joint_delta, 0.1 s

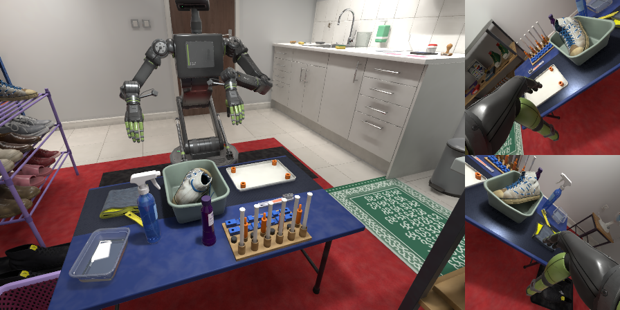R joints 10 41 -2 106 36 -74 12, 483 -364 194, 0 0 -100, 100 0 0, 96, tips 15 -12 123, 21 106 124, 4 106 125, -13 107 122, -28 104 102. L joints 45 26 -57 111 21 -93 60, 483 79 228, 0 0 -100, -100 0 0, 96, tips 15 12 123, 21 -106 124, 4 -106 125, -13 -107 122, -28 -104 102. Torso joints 219. Base. Camera 1596 -239 631, -85 25 -47, 28 96 0

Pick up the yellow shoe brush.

R501500500498501501499500 L501499500498500500500500 B511492501
